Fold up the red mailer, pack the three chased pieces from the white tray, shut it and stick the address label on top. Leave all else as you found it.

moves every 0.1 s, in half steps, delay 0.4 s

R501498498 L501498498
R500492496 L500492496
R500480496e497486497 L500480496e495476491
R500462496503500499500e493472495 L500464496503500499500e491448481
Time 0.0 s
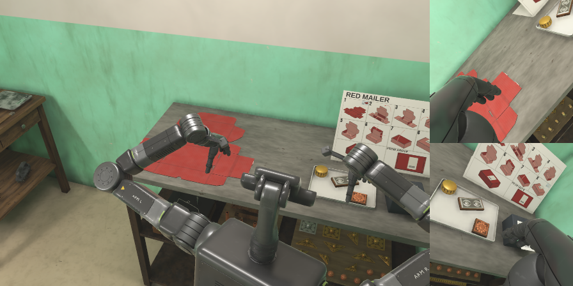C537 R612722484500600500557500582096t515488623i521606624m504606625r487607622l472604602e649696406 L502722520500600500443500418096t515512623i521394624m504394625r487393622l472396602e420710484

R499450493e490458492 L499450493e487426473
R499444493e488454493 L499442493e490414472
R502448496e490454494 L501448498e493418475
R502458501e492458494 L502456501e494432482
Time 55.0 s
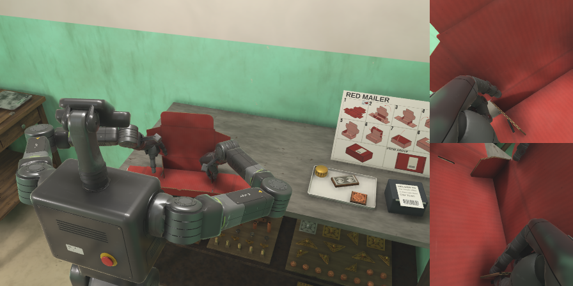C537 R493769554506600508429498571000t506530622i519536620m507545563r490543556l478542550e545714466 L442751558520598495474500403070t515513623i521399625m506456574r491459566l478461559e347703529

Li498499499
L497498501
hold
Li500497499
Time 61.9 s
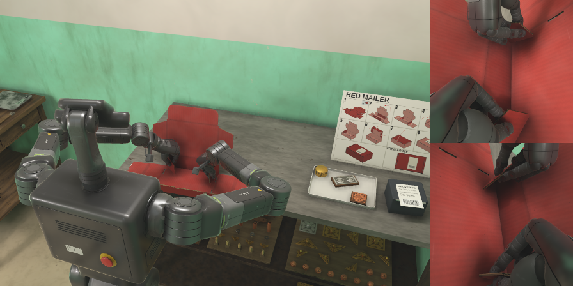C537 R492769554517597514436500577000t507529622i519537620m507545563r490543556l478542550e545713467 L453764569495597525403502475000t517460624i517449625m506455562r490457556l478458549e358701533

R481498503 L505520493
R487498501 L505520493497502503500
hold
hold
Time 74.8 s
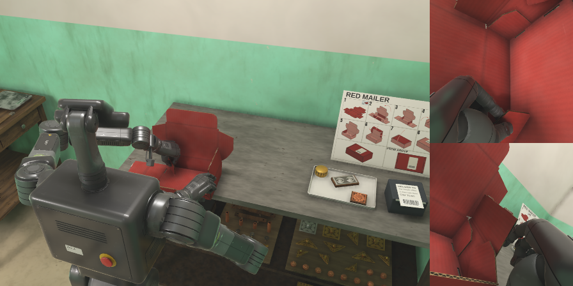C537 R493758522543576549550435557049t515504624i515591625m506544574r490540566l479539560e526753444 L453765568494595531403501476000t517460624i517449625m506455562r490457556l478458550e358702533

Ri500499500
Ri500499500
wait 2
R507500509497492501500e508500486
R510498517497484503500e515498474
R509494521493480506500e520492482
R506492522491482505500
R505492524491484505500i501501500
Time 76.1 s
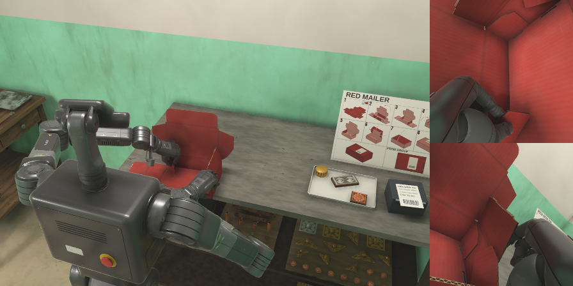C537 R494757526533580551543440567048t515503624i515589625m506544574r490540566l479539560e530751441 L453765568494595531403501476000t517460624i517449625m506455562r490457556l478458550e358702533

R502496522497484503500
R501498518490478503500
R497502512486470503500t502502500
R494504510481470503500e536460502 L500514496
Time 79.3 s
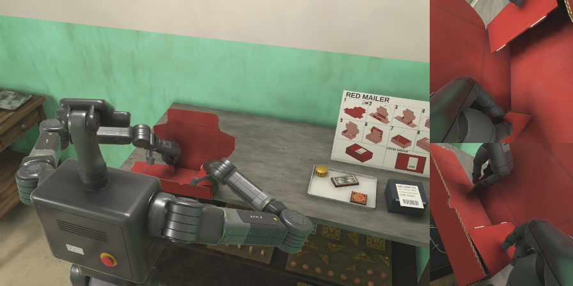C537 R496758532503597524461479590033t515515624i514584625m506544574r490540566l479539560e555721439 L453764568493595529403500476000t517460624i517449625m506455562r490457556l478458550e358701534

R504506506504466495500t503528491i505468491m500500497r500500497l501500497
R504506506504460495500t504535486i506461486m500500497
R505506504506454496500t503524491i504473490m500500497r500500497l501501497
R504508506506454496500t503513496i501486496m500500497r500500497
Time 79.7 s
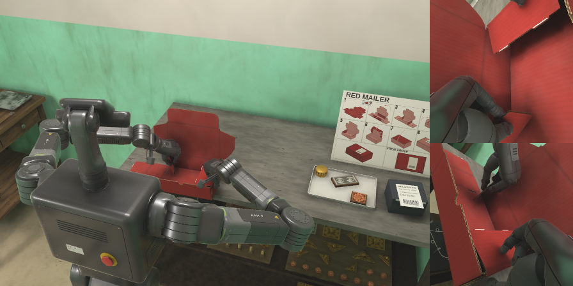C537 R496758534500596527447477581023t515522624i514577625m506544574r490540566l479539560e556718439 L453764568493595529403500476000t517460624i517449625m506455562r490457556l478458550e358701534

R504508512504466495500t502504499i500496499m500500497l500500498
R501510518500480494500t500495501i498505501m500500497r500500497l500500498
R499512517494480493500t500493502i499508502m500500497l500500498
R499516513490476494500t500494502i499509503m500500497r500501497l500501498
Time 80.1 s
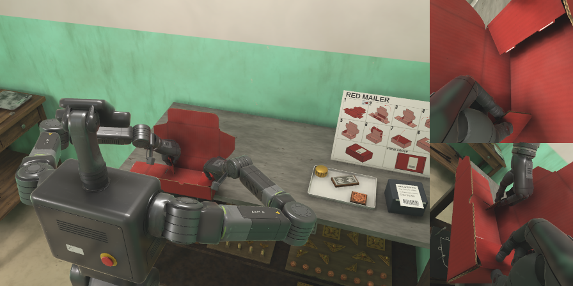C537 R497758535494595532424475560001t515536621i517560622m506544570r490540562l479540556e557714440 L453764568493595530403500476000t517460624i517449625m506455562r490457556l478458550e358701534

R500514511488476493500t500495501i499506501r499501499
R501514509489474491500t500496501m500500501r499502500l500501501
R501512509489474491500t500496501i500500501m500500509r500499507l500499506
R500514506487476490500i500499501r500499506
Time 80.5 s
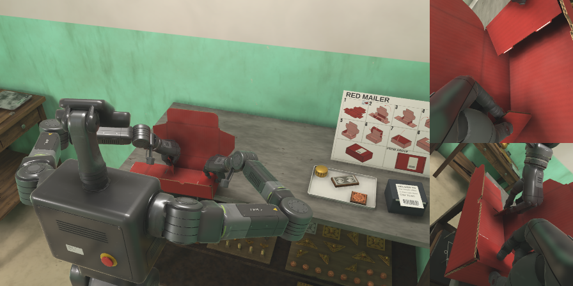C537 R497759538491595529413478545010t515530623i516566624m506544566r491540559l479540553e556714445 L453764568493595530403500476000t517460624i517449625m506455562r490457556l478458550e358701534

R497516503487488479500i500498501l500500503
R494520500487500469500i500497500r500500502l500500502
R494518498487504462500i500496500m500500501r500500502e488468539
R496516498489504463500
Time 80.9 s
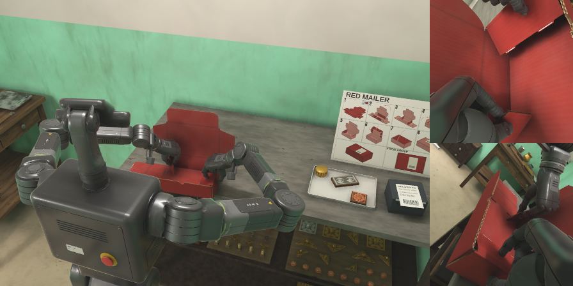C537 R497761540491598520406485529018t515524624i515572625m506543570r490540562l479540556e552715454 L453764568493595529403500476000t517460624i517449625m506455562r490457556l478458550e358701534

R497510501492504466500i500495500
R498508499494504472500
R498506499495504476500
R498506499494504478500
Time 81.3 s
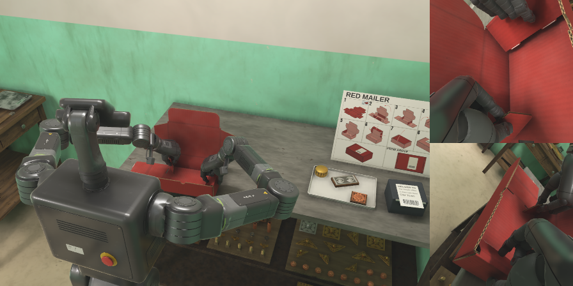C537 R497765540512599510405509528019t515524625i515571626m506543574r490540566l478540559e549711462 L453764568493595529403500476000t517460624i517449625m506455562r490457556l478458550e358701534

R498504499495502485500
Ri501499499
hold
hold
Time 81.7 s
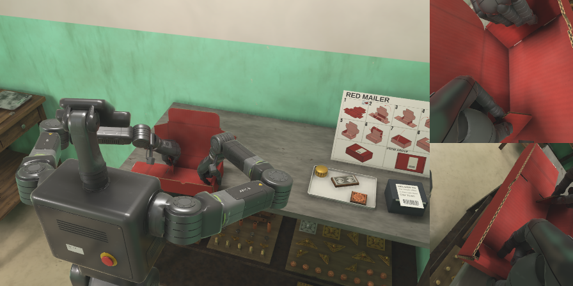C537 R497767541532595504409529530017t515524625i515569626m506543574r490540566l478540559e546708468 L453764568493595529403500476000t517460624i517449625m506455562r490457556l478458550e358701534

Rt501509498i501491498
Rt502524493i503477493m500500497r500500498l501500498
Rt503536486i505466485r500500497
Rt504536485i506465484m500500497l501500497
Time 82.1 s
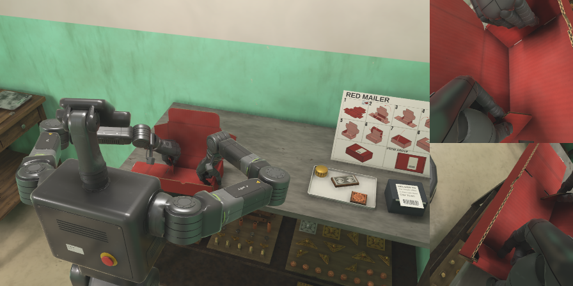C537 R497767541536593503411534530018t515523625i515569625m506544574r490540566l478540559e544707471 L453764568493595529403500476000t517460624i517449625m506455562r490457556l478458550e358701534

Rt503535485m500500497r500500497
R498498499i505470485m500500497r500500497l500500498
R496498498t503532485i504480490m500500497r500500497l500500498
R498498499t503533484m500500497r500500497l500500498
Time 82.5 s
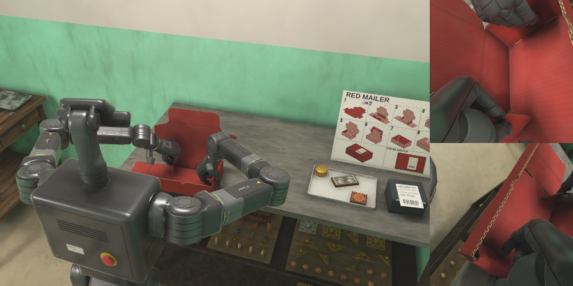C537 R497767541536593503411533530010t516529623i516564624m506544572r490540564l479540558e544707470 L453764568493595529403500476000t517460624i517449625m506455562r490457556l478458550e358701534

hold
Ri504479489m500500497r500501497l500501498
R498498499501500503500
R500498500504500512500m500500497l500501498
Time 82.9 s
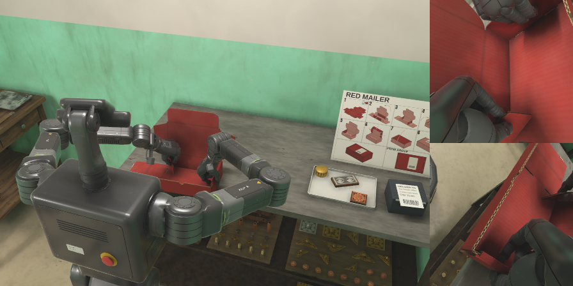C537 R498767540536593503411534530000t516534623i517553621m506544568r490540561l479540555e544707470 L453764568493595529403500476000t517460624i517449625m506455562r490457556l478458550e358701534

R501498498505500519500
R503498499507500525500m500501498r500501499l500501498
R503500499507500525500
R503500499504500517500
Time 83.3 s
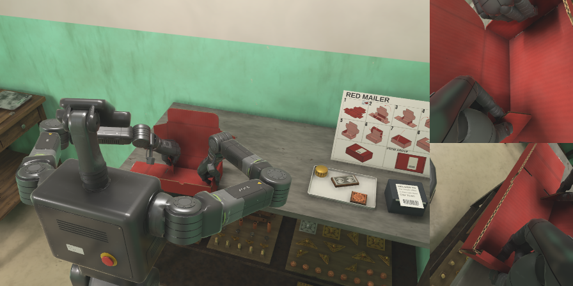C537 R498767540534594504410531531000t516535623i517553622m506544565r490540558l479541553e545707470 L453764568493595529403500476000t517460624i517449625m506455562r490457556l478458550e358701534

Rt504533483r499501499
hold
hold
L501498498t502473487i505527485
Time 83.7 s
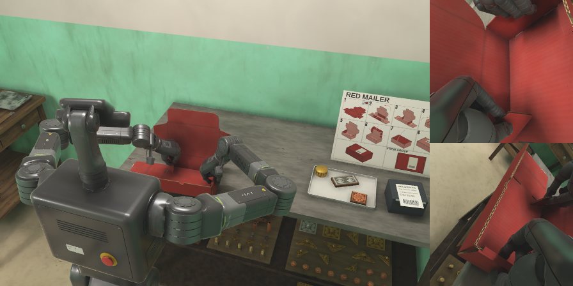C537 R498767540518598508406515532000t516534623i518552622m506547562r490541557l478542551e548710464 L453764568493595530403500476000t516460624i517449625m506455562r490457556l478458550e358701534

Lt500492497i501508497
L501498498t500501500i500499500
L502492496t500501500i500499500
L500454496498500499500t500501500i500499500e495472502
R498502499 L501416487497496497500t501502500i500498500e484454502
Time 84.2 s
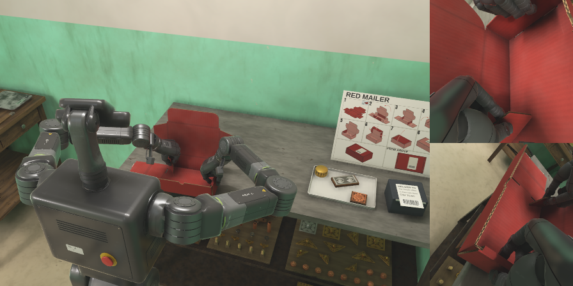C537 R498767540518598508406515531000t516534623i518552622m506547562r490542556l478542551e548710464 L453764568493595529403500476000t516460624i517449625m506455562r490457556l478458550e358701534

L501420461490488483500t500505500i499493500m500500502r500501502l500501501
L498448432480478470500t500507500i499492500m500500504r500503503l500501503
L498474417474472463500t499504500m500502507r500502506l501502506
L502490412472470463500t499501500m500503506r500500504l501501504
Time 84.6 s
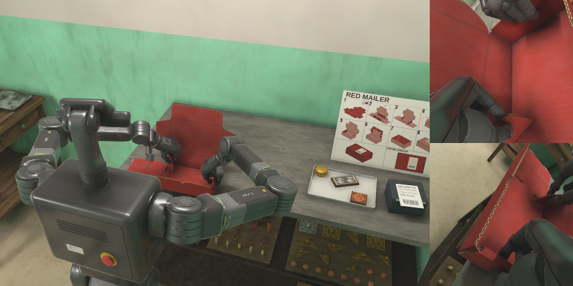C537 R498767541518598508406514532000t517535622i517553622m506546562r490542556l478542551e548710464 L454757568493596529403501476000t516463624i517447626m506455562r490457556l478458550e358699534

L510502407477470462500m500501506r500500504l501502504
L522508405483472463500m500500505l501502503
L542516409497474466500m500500502r500500502
L560522417510476471500m500500502r500500502l500500502e559602483
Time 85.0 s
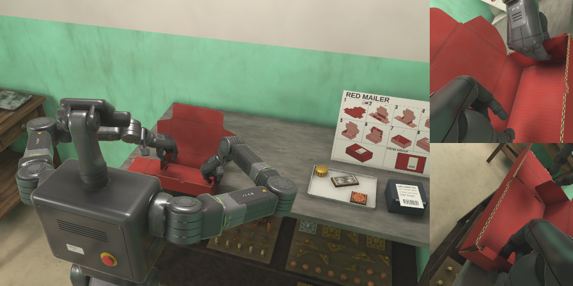C537 R498767541517598508406514532000t517535622i517553622m506546562r490542556l478542551e548710464 L454748553511598514411516458006t516469624i516439626m506456568r490459560l478460554e349698532

L572530426516476476500r500500502e583608476
L576538436518476477500e591610462
L576552451520480478500r500501501l500499501e586604449
L569560468518484482500e572586445
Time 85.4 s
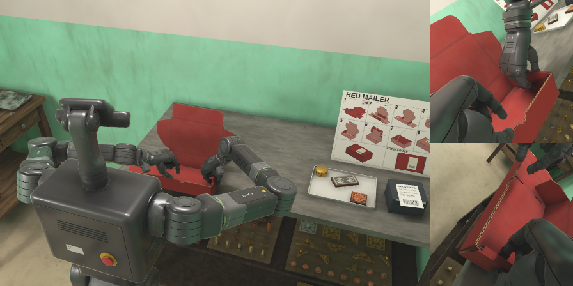C537 R498767541517598508406514532000t517535622i517553622m506546562r490542556l478542551e548710464 L462750533534593511427534440005t515468624i516438626m506457573r490459564l479462558e347715527

L542540483512490487500e543550464
L514514493e514518486
hold
Rt505533483i504480489r500501500
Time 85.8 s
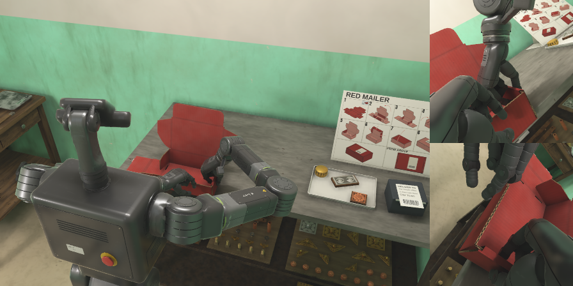C537 R498767541517598508406514532000t517535622i517553622m506546562r490542556l478542551e548710464 L478760521546584529445552435005t515468624i516438626m506457574r490460565l479461559e365738519

hold
hold
hold
hold
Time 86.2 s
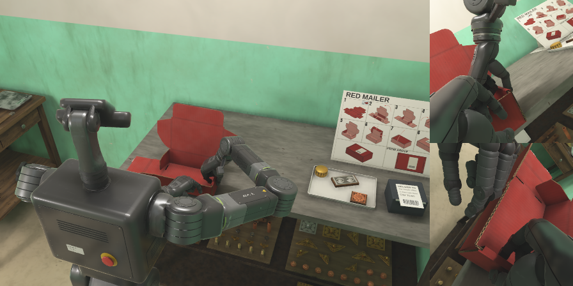C537 R498767541517598508406514532000t517535622i517553622m506546562r490542556l478542551e548710464 L482763520548581533449557435005t515468624i516438626m506457574r490460566l479461560e371744514

hold
Rt502518493i502490495
Rt500501500i500499500m500500501
R498500499500500500500t500499500i500501500
R499498502501500498500
R503496503500500496500 L501496509
R505494504500500496500t500502499 L505496526500502500500
R503492503503498503500t499501500i499506502m500497511r500498510l501497509 L504498532500504500500
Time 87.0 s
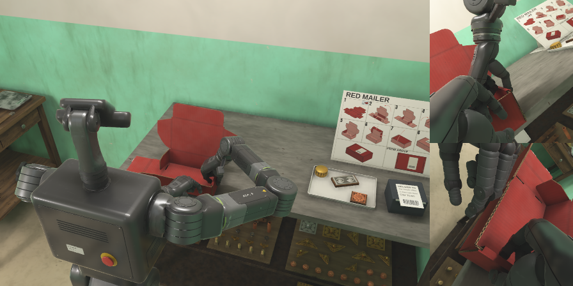C537 R498767540517598508406514532000t517535623i517553622m506546562r490543556l478542551e548710464 L482763520548581533449557436005t515468624i516438626m506457574r490460566l479461560e371744514

R504492502507496520500t499506499i499502501m500497509r500498508l501498507 L504500528
R505492498510494532500t500511498i501496499m500499504r500499503l501499503 L502498516
R507496494510494534500t501513497i501492498m500500497r500500497l501501498
R504500495509496532500m500500497 L500498500
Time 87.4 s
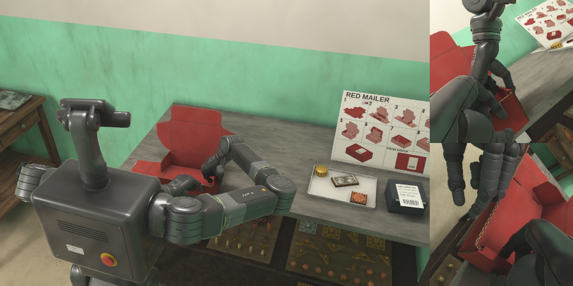C537 R499766541519598508406516531004t517532623i517555622m506546563r490543556l478542551e548710465 L483763523548581533448557436005t515468624i516438626m506457574r490460566l479461560e371743515

R502504496507498525500t499499501i498510503m500500503r500500502l500500503
R501506498506498518500i498511503m500500506l500500503
R502510496505498515500t499496501i498511502m500500506r500500502
R501512498504498512500i500503501m499500506r500500502l500500502e499510491
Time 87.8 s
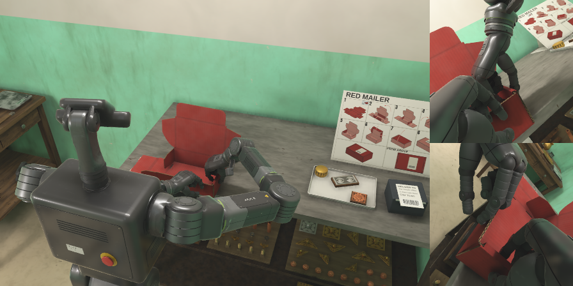C537 R499765542500599514404496528003t516531624i517553622m506545569r490541562l479540556e550714459 L483763527549581532448557436005t515468624i516439626m506457574r490460566l479461560e370742516

Rt500499500i500499500m499500506r500500502
Rt500501500m499500506
Rm500499507r500500501l500499501
Rm500499507
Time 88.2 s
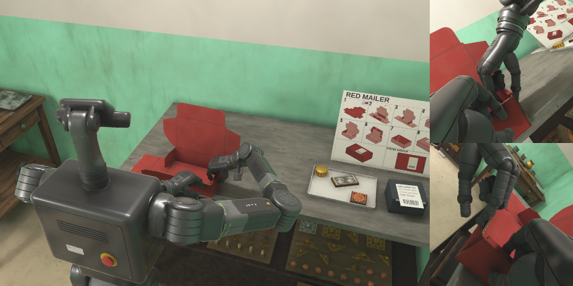C537 R499764542485597520406480526008t515531625i515564626m507545570r490541563l479540558e550718455 L483763527549581532448557436005t515468624i516439626m506457574r490460566l479461560e370742516

Rm500499507
Rm500500507
Rm500500507 L498500504
hold
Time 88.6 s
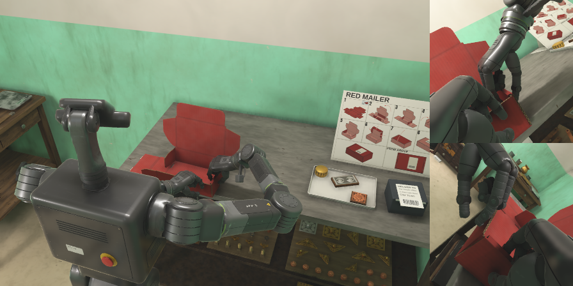C537 R499764542482596521406477525008t515531625i515563626m506544572r490541565l479539559e550718455 L484763527549581532448557436005t515468624i516439626m506457574r490460566l479461560e370742516

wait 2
Rt500504499i500496499m500501502
Rt501508498i501492498m500501499r500500499l501501498
Rt501512496i502488496m500500497r500500497l501500497
Rt501512497i502490497m500500497l501500497
Rt501509498i501496499m500500497r500500497l501500497
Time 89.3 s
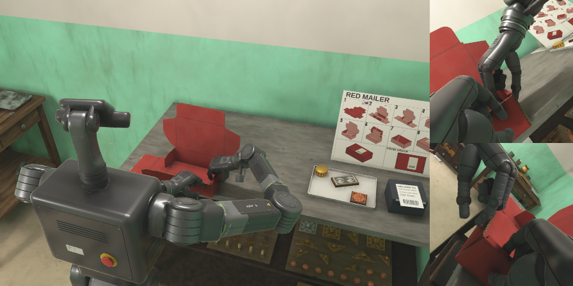C537 R499764541482596521406477525007t515531625i515563626m506542574r490541566l478539560e550718455 L484763527549581532448557436005t515468624i516439626m506457574r490460566l479461560e370742516

Rt501510497i501495498m500500497r500500497
Rt501508497m500500497l500500498
R496514498t500507498i500495498m500500497r500500497l500500498
R496520498m500500497l500500498
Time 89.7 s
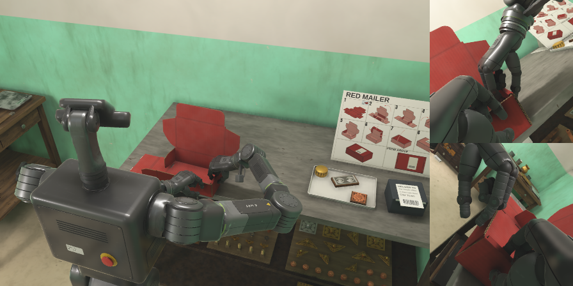C537 R499764542482596521406477525000t515535624i516556624m507544570r490541563l479539557e550718455 L483763527549581532448557436005t515468624i516439626m506457574r490460566l479461560e370742516

R497528497m500500497r500501497l500501498
R497534497t501508498m500500498l500501498
R499534497m500499499r500501498
Rm500498500r500501498l500501499
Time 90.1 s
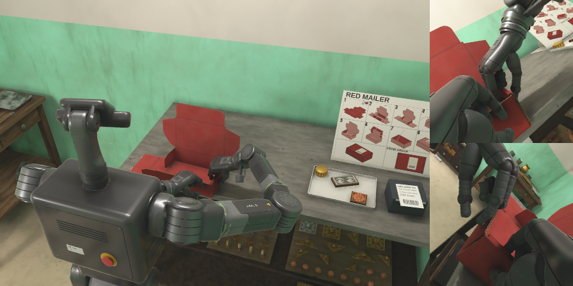C537 R500765542482596520406477526000t515536623i516556624m507545566r490540560l479539555e550718455 L484763527549581532448557436005t515468624i516439626m506457574r490460566l479461560e370742516

R497532497l500501499
Rr499501499
Rr499501499l500501499
hold
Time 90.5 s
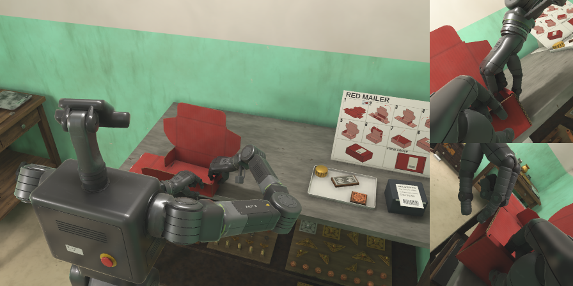C537 R500766542482596521406477525002t515534624i516555623m507547562r490541557l479540552e550719455 L483763527549581532448557437005t515468624i516439626m506457574r490460566l479461560e370742516

hold
R499522497494506493500t501514496i501493498r500501500
R501514498491514485500t501516495i501491497
R503506499492518484500t502517494i502490496
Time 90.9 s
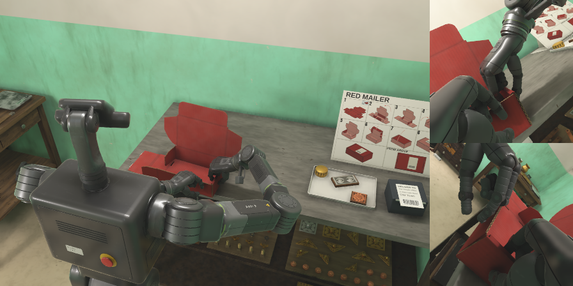C537 R500766542483596521406477525002t515533624i517554623m507547562r490542556l478541551e550719455 L483763527549581532448557436005t515468624i516439626m506457574r490460566l479461560e370742516

R503500499493516486500i502489496 L500498500
R500500489495508491500i502488495 L499498487500498500500
R494500478497498497500 L497498475500494500500
R492500471498494499500 L494500467502492501500e513514488
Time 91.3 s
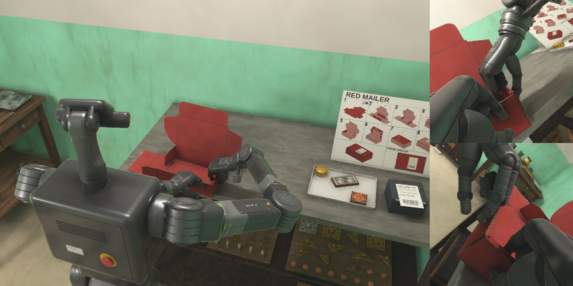C537 R500766542489597519406483531001t515535624i516555624m507546561r490543556l478542551e550717455 L483763527549581532448557436005t515468624i516439626m506457574r490460566l479461560e370742516

R492500471500494500500 L495498470502494501500
R493500480 L497498481
L496500494500498500500
hold
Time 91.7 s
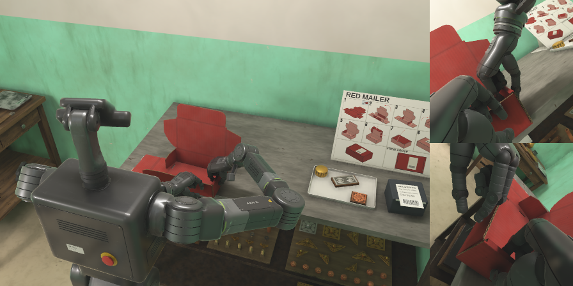C537 R500766540497599516407491537000t515535624i516555624m507545562r490543556l478542551e552714454 L483763525548581533449556435005t515468624i516439626m506457574r490460566l479461560e371743515

L498498499
L497496501500504500500t500502500i500497500
L490486503500516500500t500508500i500492500
L478474506498528499500t500513500i500487500
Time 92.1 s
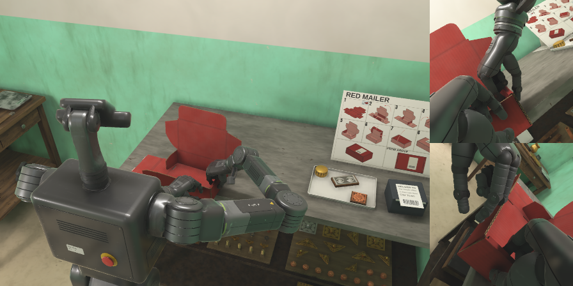C537 R499766536496599516406491534000t516535624i516555624m507545562r490543556l478542551e553714452 L483763521547581535451557434005t515468624i516439626m506457574r490460566l479461560e373745513

L459460516493526506500t500517500i499483500e437434543
L444448527488518513500t500518500i499482500e439418548
L436442534484504517500t500518500i500482500e446416543
L435448542480492518500t500518500i500482500e457422532
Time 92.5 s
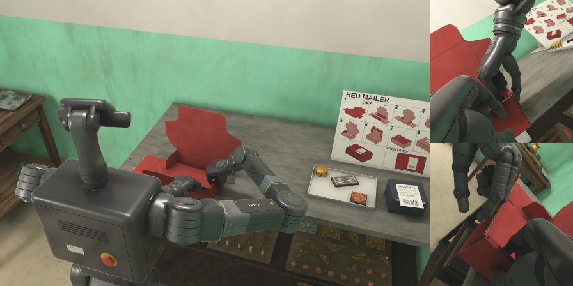C537 R499766536496599516406491534000t516535624i516555624m507545562r490543556l478542551e553714452 L482762521548581533447557437009t515470624i516436626m506457574r490460566l479461560e371743515

L439460555478484517500t500517499i500485499e462430523
L443476565475478518500t500516498i500486497
L449484572473476517500i500491498
L451486573472476515500
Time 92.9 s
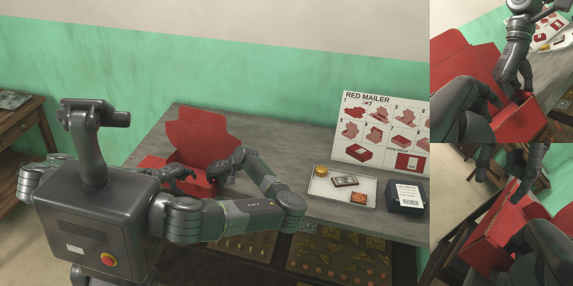C537 R499766536496599516406491534000t516535624i516555624m507545562r490543556l478542551e553714452 L472752526545587520436547440040t515491625i515414626m506457574r490460566l479461560e358728524

L452488569473476513500
L451488571475476513500
L447492571478480512500e483462504
L442498573483482510500
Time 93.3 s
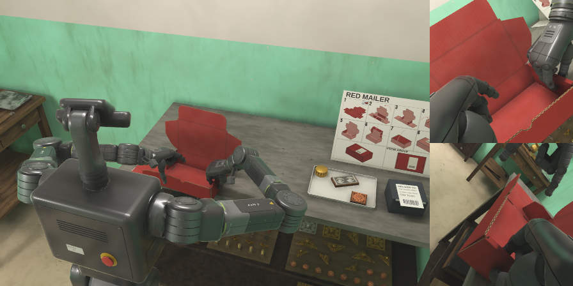C537 R499766536496599516406491534000t516535624i516555624m507545562r490543556l478542551e553714452 L459747539531595509441527424070t515511623i515396624m506457574r490460566l479461560e351715528

Rt501515495i502488495 L437508569489490506500
L432516565495496502500
L430522564
L437526563501502503500
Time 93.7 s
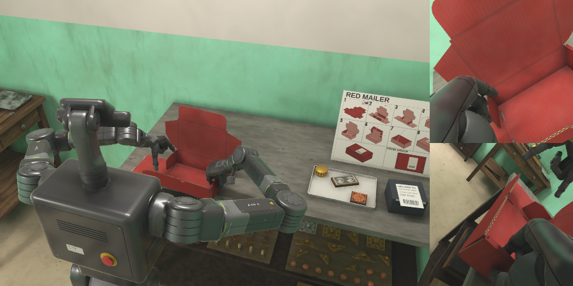C537 R499766536496599516406491534000t516535624i516555624m507545562r490543556l478542551e553714452 L448745554521598495454506412072t515513623i515394624m506457574r490460566l479461560e347707529

L453542563497506507500
L469558561494510510500
L483568556492512514500
L491570553491512516500
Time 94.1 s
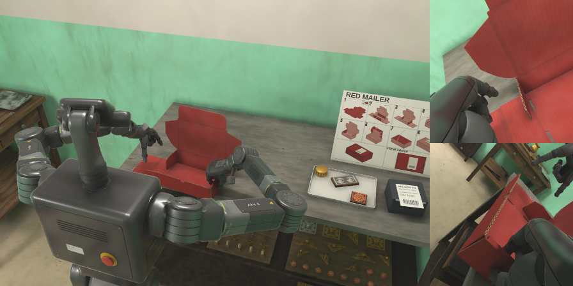C537 R499766536496599516406491534000t516535624i516555624m507545562r490543556l478542551e553714452 L434748569519598491458500409072t515513623i515394624m506457574r490460566l479461560e339705526

L499554530496508509500e536510513
L500538506
L499528497502500501500
L500528494
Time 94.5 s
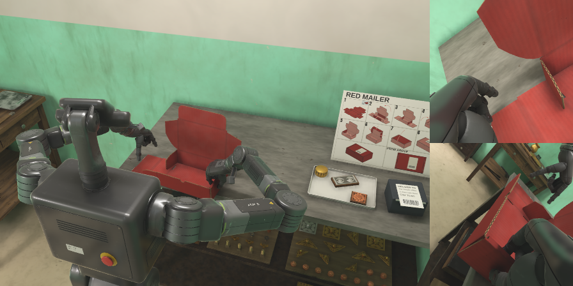C537 R499766536496599516406491534000t516535624i516555624m507545562r490543556l478542551e553714452 L426760583511598485452492413072t515513623i515394624m506457574r490460566l479461560e342708527

L497516486
L490504477500498500500
L485498472500496500500
L484498472500492500500
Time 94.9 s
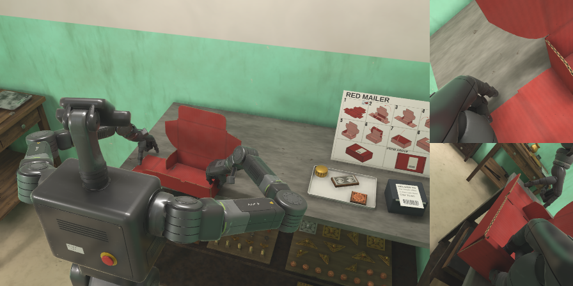C537 R499766536497599516406491534000t516535624i516555624m507545562r490543556l478542551e553714452 L426770587506598483449488415072t515513623i515394624m506457574r490460566l479461560e347710528

L484500470500490500500i500502500
L484500472500490500500i500502501
L485498472498490499500
L487498473497492501500
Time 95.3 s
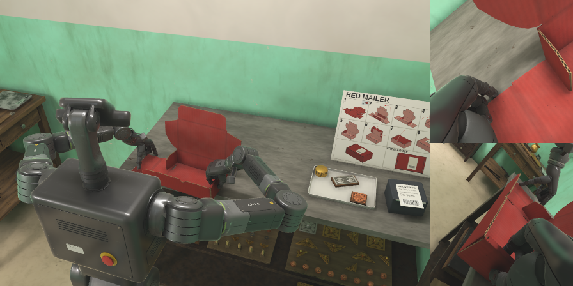C537 R499766536496599516406491534000t516535624i516555624m507545562r490543556l478542551e553714452 L424772583506598483451488414073t515513623i515393623m506457574r490460566l479461560e344711526

L490498483499494502500i501502501
L497500492500498500500
L501500498
Li500502501
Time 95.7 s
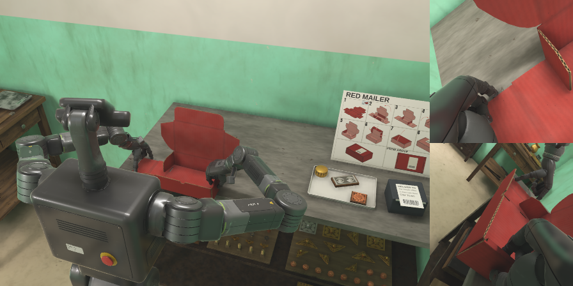C537 R499766536496599516406491534000t515535624i516554624m507545562r490543556l478542551e553714452 L421773577508598484457489410072t515513623i515393623m506457574r490460566l479461560e339711524

Rt502512496i502491496 Li500502501
Rt500504499i500497499
Rt500499500i500501500
Rt500499500i500501500
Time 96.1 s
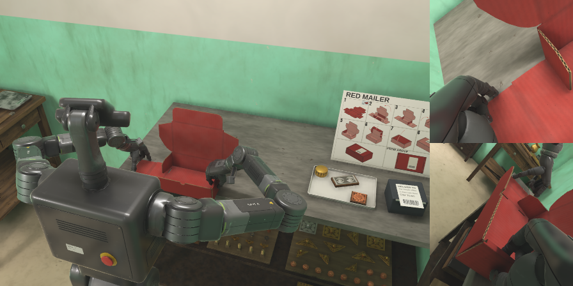C537 R499766536497599516406491534000t515535624i517554624m507545562r490543556l478542551e553714452 L420773575508598484459488409072t515512623i516394624m506457574r490460566l479461560e337711523

Rt500498500i500502500
Rt500498500i499502500
Rt500494500i499507501m500500502r500499501l500499501
Rt500489500i499514501m500497505r500499502 Li500501500
Rt500485500i499519501m500500508r500498506l501498505
Rt500483500i499521501m499500512r500499504l501499503
Rt501482500i500520501m499501512r500499507l501499506 Li500499500
